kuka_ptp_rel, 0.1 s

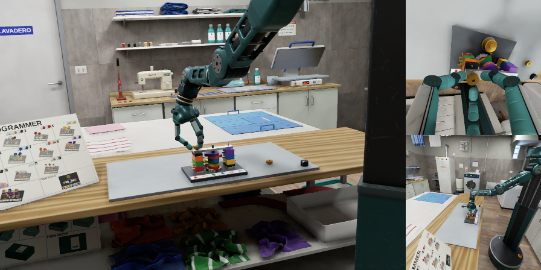R joints 33 48 38 21 -75 116, 532 -292 134, -25 -14 -96, -85 -45 29, 33, tips 0 -26 152, 21 12 152, -21 12 152. Torso joints 835. Base. Camera -143 789 473, 50 -83 -23, -86 -50 -5

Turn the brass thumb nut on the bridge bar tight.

PTP_REL {A1 0.02, A2 -0.03, A3 0.05, A4 0.41, A5 -4.72, A6 -11.18}
GRIP(33.9)
